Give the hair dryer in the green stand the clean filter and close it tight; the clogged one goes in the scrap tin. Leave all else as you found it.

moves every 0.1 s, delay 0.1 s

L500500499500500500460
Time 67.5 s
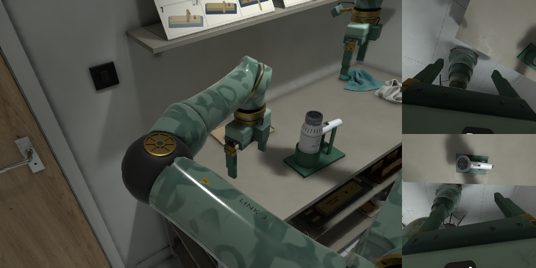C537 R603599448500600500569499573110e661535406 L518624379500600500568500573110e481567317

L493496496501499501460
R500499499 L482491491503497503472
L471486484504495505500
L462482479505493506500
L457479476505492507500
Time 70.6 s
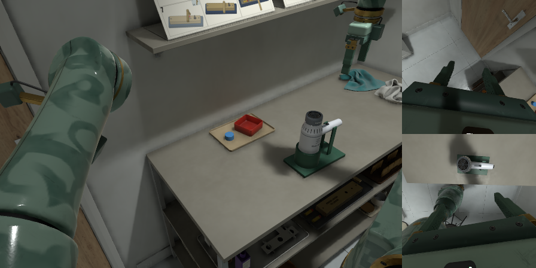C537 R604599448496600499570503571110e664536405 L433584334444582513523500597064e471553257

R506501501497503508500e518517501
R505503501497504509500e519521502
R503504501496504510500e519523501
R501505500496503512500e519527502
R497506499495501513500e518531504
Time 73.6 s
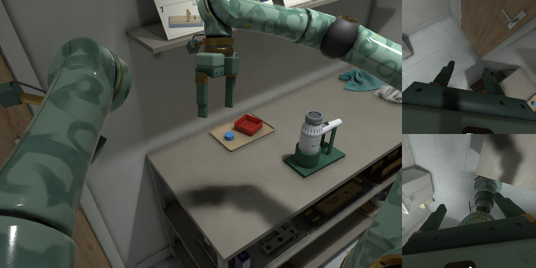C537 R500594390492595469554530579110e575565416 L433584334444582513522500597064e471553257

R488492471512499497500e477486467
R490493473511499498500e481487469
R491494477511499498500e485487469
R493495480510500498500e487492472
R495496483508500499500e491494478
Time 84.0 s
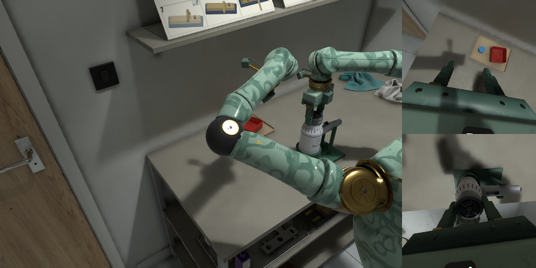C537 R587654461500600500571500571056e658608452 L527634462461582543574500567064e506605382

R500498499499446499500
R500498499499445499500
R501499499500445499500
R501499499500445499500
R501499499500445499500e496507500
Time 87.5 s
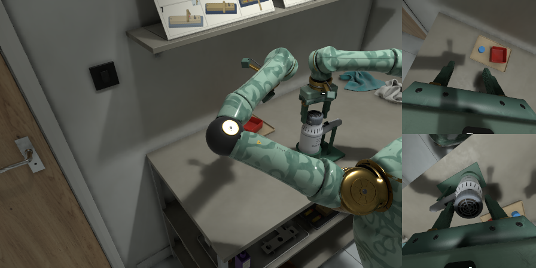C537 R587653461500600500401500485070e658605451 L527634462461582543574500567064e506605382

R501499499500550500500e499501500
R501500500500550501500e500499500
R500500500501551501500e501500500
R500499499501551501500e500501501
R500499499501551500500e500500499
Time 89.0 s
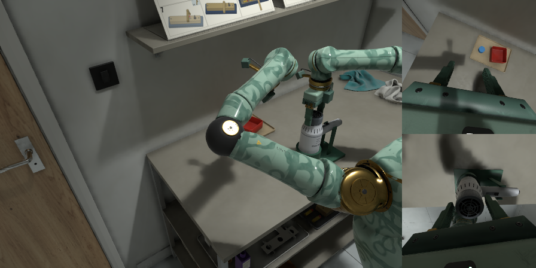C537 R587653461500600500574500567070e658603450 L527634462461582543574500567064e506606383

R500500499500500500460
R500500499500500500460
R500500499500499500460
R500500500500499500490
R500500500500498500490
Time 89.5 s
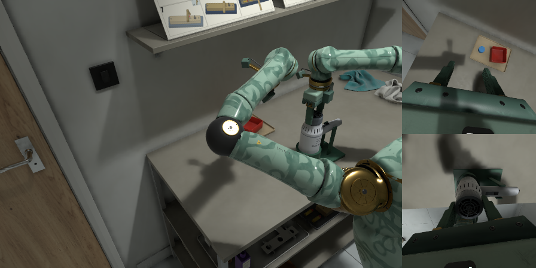C537 R587653461500600500574500567056e658603450 L527634462461582543574500567064e506606383

R500500499500488500490
R500500499500474500500
R500499499499462500500
R500499499499453499500
R500499499499450499500
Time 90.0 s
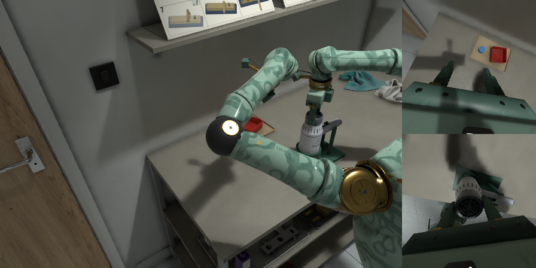C537 R587653461500600500547500588056e658607451 L527634462461582543574500567064e506606383

R500499499500449499500
R500499499499449499500
R500499500499449499500
R500499499499449499500
R501500499500450499500
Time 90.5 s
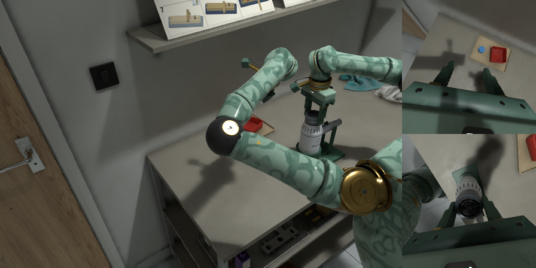C537 R587653461500600499455501589056e656616454 L527634462461582543574500567064e506606383

R501500499500450499500e498505500
R501500499499449499500e498500499
R501500499499449499500e500500500
R501500499500449499500e498498500
R501500500500449498500e499497499
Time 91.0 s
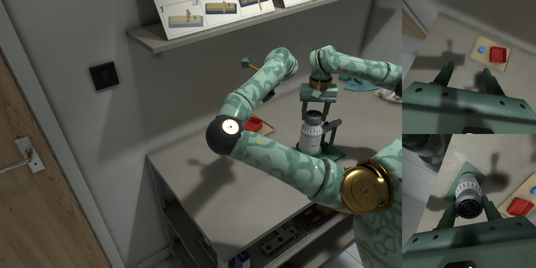C537 R587653460499600500401499515056e655620454 L527634462461582543574500567064e506605382

R501499500500449498500e498500499
R501499500500450498500e498501499
R501500500500449498500e499499499
R501500500501449498500e500498499
R501500500501449498500e499496498
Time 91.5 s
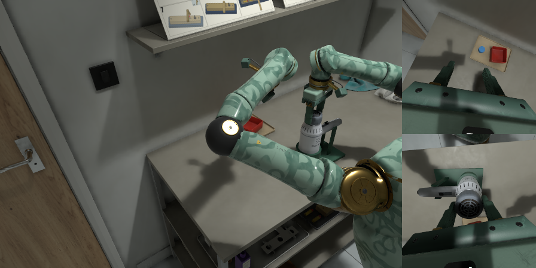C537 R587653460499600499431498428056e655620455 L527634462461582543574500567064e506605382

R501500500501449498500e499498499
R501500500501451499500e499500500
R501500501501460499500
R500500501501471499513e498501499
R500500500501484499500
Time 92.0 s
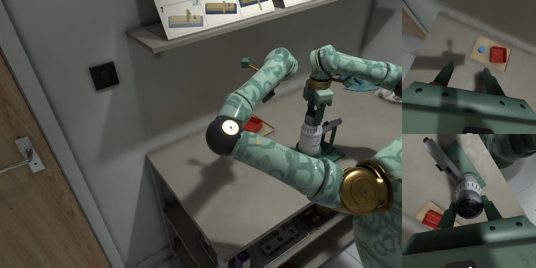C537 R587652460499600498512499401056e655621454 L527634462461582543574500567064e506605382

hold
hold
hold
hold
R501499500501513500500
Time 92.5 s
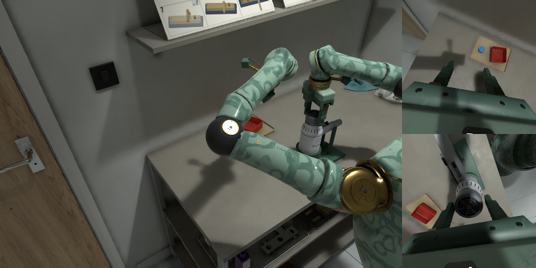C537 R587653461500600499526499403069e655621454 L527634462461582543574500567064e506605382

R501499500501527500500
R501499500501539501500
R500499500501546501500
R501499500500550501500
R501499499500551501500
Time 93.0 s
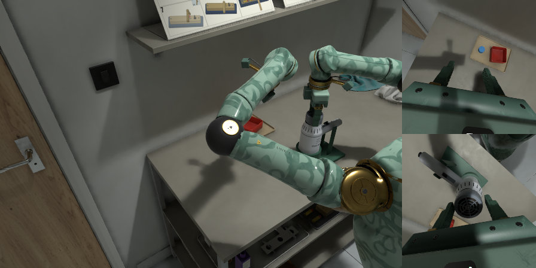C537 R587653461500600500473500404069e656615454 L527634462461582543574500567064e506605382

R501500499501551501500
R501500500501550501500
R500499500501550501500
R500499500501551501500
R500499499500551501500e500490495
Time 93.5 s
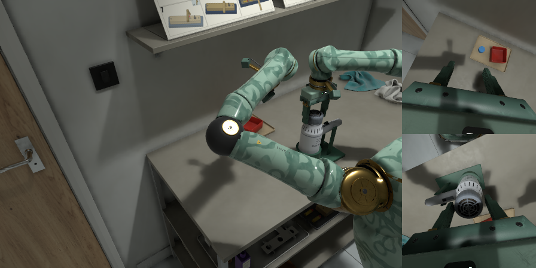C537 R587653461500600500406500467069e658606451 L527634462461582543574500567064e506605382

R501499499500550501500e500497499
R501499500501550501500e500499500
R500499499501551501500e499500500
R500500499501551501500e499502501
R500500500500550501500e500502501
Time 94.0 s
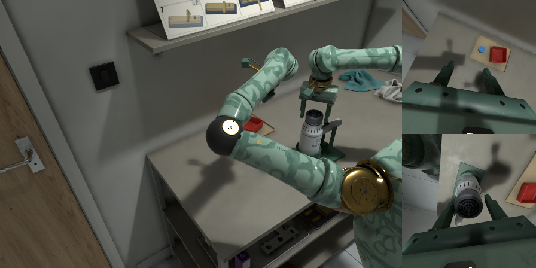C537 R587652461500600500419500558069e658603450 L527634462461582543574500567064e506605382

R501500499500550501500e499498499
R501499499500551500500e499499499
R500499499501551500500e499500499
R500500499501551501500e499500500
R500500500501551501500e500502501
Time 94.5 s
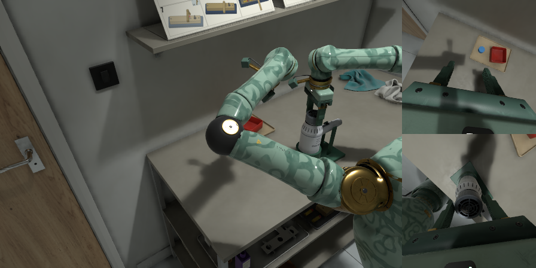C537 R587652461500600500500500600069e658603449 L527634462461582543574500567064e506605382

R501499501501549501500e500501501
R501499499500540501500e500499500
R500499499500529501500
R500499499500516500500
hold
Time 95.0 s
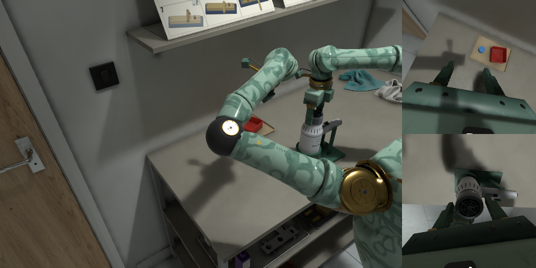C537 R587652461500600500571500570069e658602449 L527634462461582543574500567064e506606383

hold
R501500500500499500460
R501500500500500500460
R500500500500500500460
R500499500500500500490
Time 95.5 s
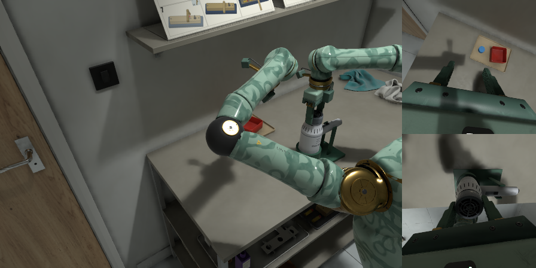C537 R587653461500600500575500567056e658602449 L527634462461582543574500567064e506606383

R500499499500498500490
R500499499500487500490
R500499499500474500500
R500499499500462500500
R500499499500453499500
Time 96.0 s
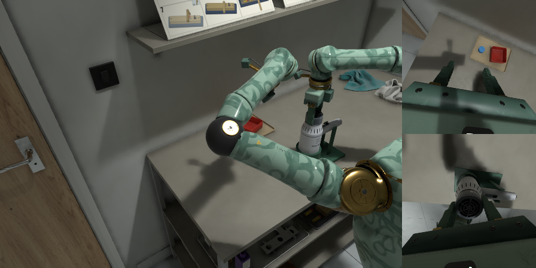C537 R587652461500600500560500580056e658604450 L527634462461582543574500567064e506606383

R500499499499450499500
R500499499499449499500
R501499499499449499500
R501499499500450499500
R500499499500450499500
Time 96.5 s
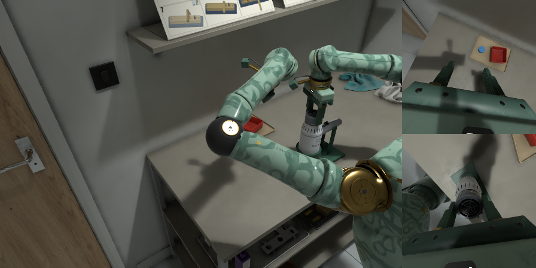C537 R587652461500600500473500596056e657613453 L527634462461582543574500567064e506606383

R500499499500449499500
R501499500500449498500e497511500
R501499499500449498500e499504499
R501499499500449498500e500499499
R501499499500449498500e501497499
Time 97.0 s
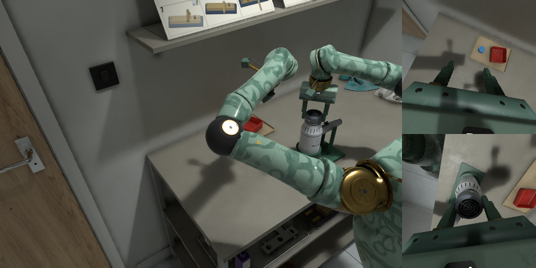C537 R587652461499600500406499534056e655620454 L527634462461582543574500567064e506605382

R501499500500450498500e500498499
R501499500500450498500e497497498
R501499500500449498500e497497498
R501499500501449498500e500498499
R501499500501449498500e500498499
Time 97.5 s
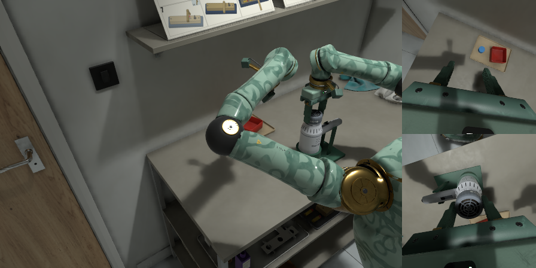C537 R587652461499600499418498443056e655620454 L527634462461582543574500567064e506605382

R501499501501449498500e499496498
R501499501501449498500e499498498
R501498500502451499500e498497499
R501497501502460499500
R500497500500471499500
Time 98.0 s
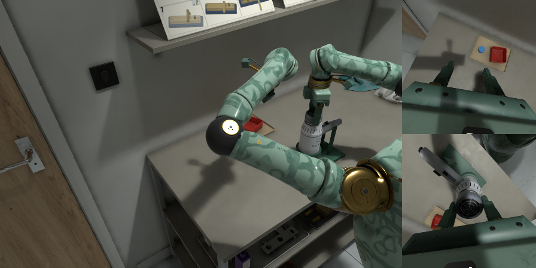C537 R587652461500600499499499400055e655619454 L527634462461582543574500567064e506605382

R500499499499484499500
R500499499500495500500
hold
hold
R501490499
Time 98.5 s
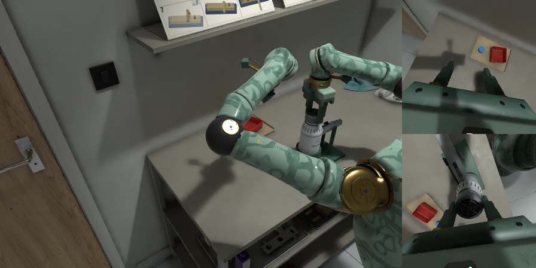C537 R587651461500600500526500403055e654620454 L527634462461582543574500567064e506605382

R502481501 L502499499
R511473506 L513499499
R523471514 L526499500
R536481522 L538500500
R543493527e540491516 L546500500
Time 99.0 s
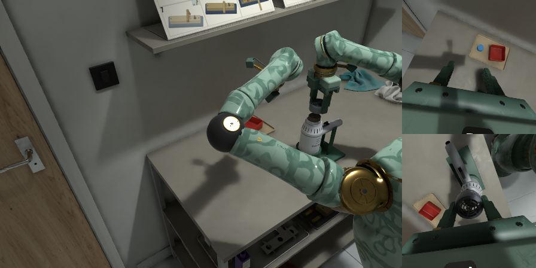C537 R592641464500600500526500403055e658613454 L532634462461582543574500567064e507603385

R546499529e545493515 L549501500500499500500
R547499530e543498513 L549501500
R546499529 L549502499
R545499528 L549505499
R540499525 L548506500
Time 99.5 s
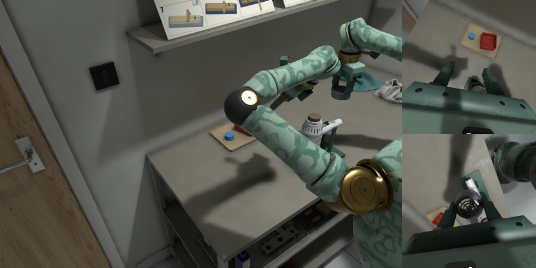C537 R616640479499600500526500403055e681611461 L558635462460581542574500568064e519595399

R534499521 L547507500
R525499516 L542506500500500499500
R518499511e515497499 L535505499
R509500505 L526504499
R503499501 L518503499
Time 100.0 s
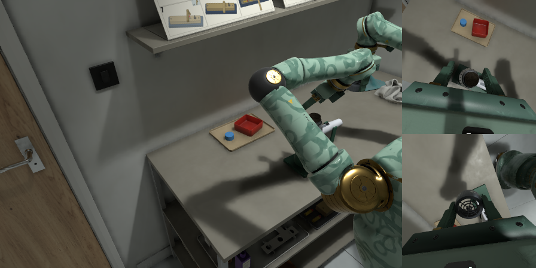C537 R633640489500600500526500403055e694612463 L581638462461582542573500568064e535590413

L509502500e507504508
L503500500
hold
hold
hold
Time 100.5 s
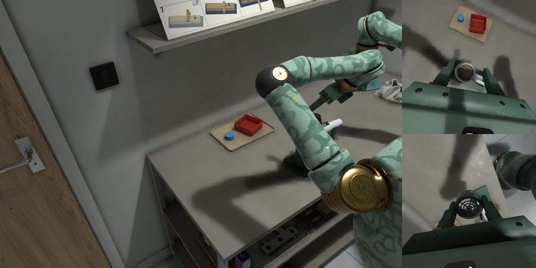C537 R634640490500600500526500403055e694612462 L586639462461582542574500568064e539591417

hold
R499500500
L500500499
hold
hold
hold
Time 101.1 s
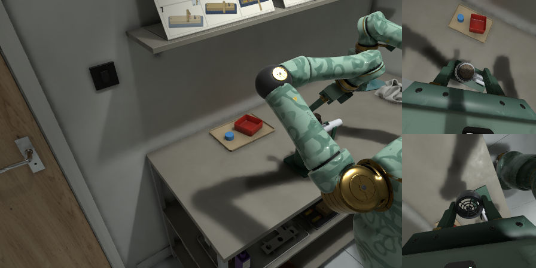C537 R634640490500600500526500403055e694612462 L586639462461582542574500568064e539591417

L500506499500500500497
L501514499500500500496
L501518499500500500497
L501518499
L501515499
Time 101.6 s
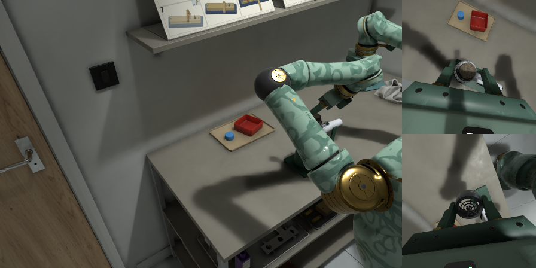C537 R634640490500600500526500403055e694612463 L586646462461582542574500568058e539594418

L500511499
L500505499
hold
L500500499500500500497
L500500499500500500496
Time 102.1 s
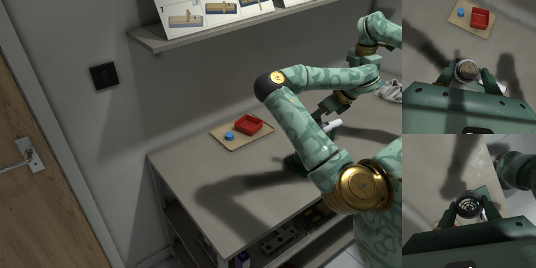C537 R634640490500600500526500403055e694612462 L587650461461582542574500568058e539596420

hold
L500499500500500500497
hold
L501499499500500500497
hold
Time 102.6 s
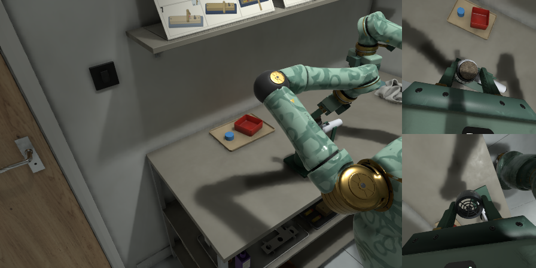C537 R634640490500600500526500403055e694612462 L586650462461582542574500568048e539596420

L500499499500500500497
hold
L500500500500500500497
hold
L500499499500500500497
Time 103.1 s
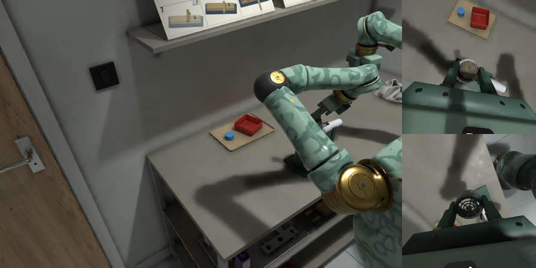C537 R634640490500600500526500403055e694612463 L587650462461582542574500568042e539596420

L500499499
hold
hold
L500491499
L499482501
L490479512500501500500
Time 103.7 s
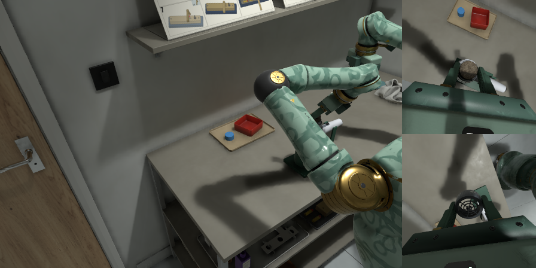C537 R634640490500600500526500403055e694612463 L587648462461582542574500568040e539595420

L480481525500502500500
L472488534500504500500
L469495538501506500500
L468500540501506500500e484516499
L468501541501506500500e487518502
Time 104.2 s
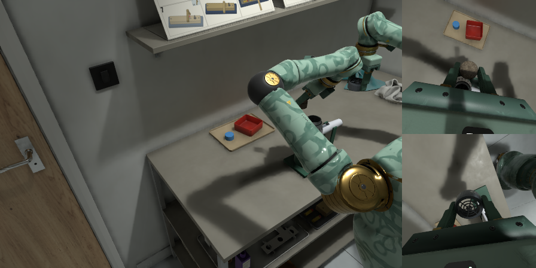C537 R634640490500600500526500403055e694612463 L576641475464582544577500563040e533595415

L469505541500506500500
L469510539501506500500
L470516538501507501500
L471521536501507501500
L473526535501506500500
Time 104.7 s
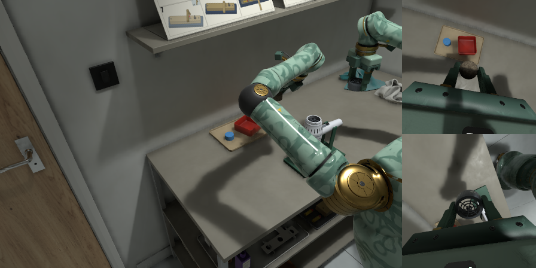C537 R634640490500600500526500403055e694612463 L559645497469582548584500554040e528605418

L475530533501506500500
L477533531501507500500
L478535529501507500500
L479537528501506500500
L481539526501506500500
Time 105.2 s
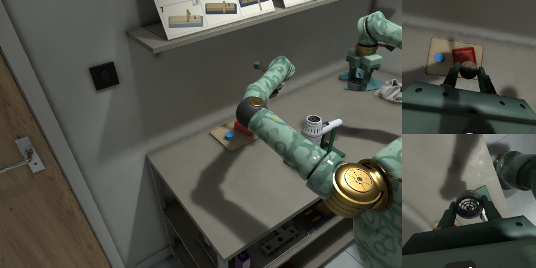C537 R634640490500600500526500403055e694612463 L545662515475582551590500544040e527618422

L486537519
L491534513501502500500
L496527507
L498520502
L500510500500500500500
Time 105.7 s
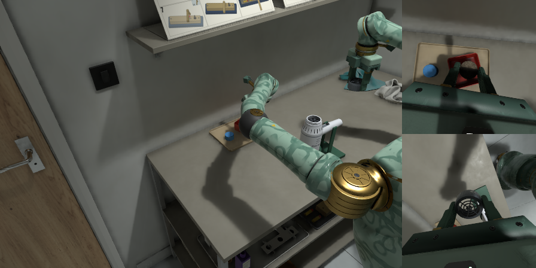C537 R634640490500600500526500403055e694612463 L538680525478582553592500539040e529630427

hold
hold
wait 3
L501498499
hold
hold
